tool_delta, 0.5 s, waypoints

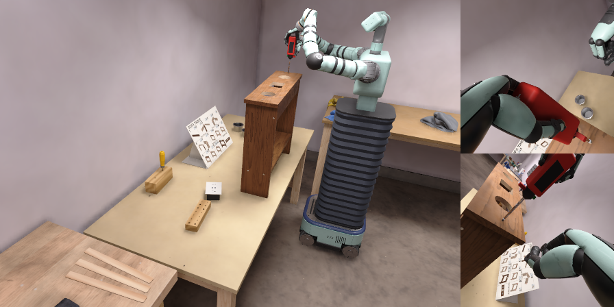R 436 439 2209, -21 96 -18, -72 -28 -63, 0, tips 29 54 86, 17 35 54, 5 34 53. L 383 332 2033, -1 100 10, 74 8 -67, 33, tips 27 -16 104, 16 -64 105, 3 -59 104. Base. Camera 1787, 2 47 88, 100 -4 0

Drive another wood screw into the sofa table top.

R499501501500500500500t500501500i500500500m500500500 L498499511499499501485t490474493i501516497m500506498 B500500500
